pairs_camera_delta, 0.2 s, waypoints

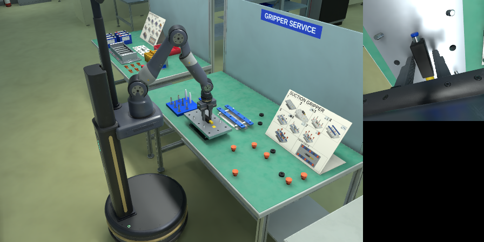R 157 -20 1975, 5 84 54, 88 -29 38, 36. Base. Camera 1140, -5 -84 -54

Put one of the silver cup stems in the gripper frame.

position x=-1 y=-17 z=-11 rotation rx=+0.3 ry=+0.1 rz=-0.1 grip=-8 | base forward=+0 left=+0 turn_left=+0.0
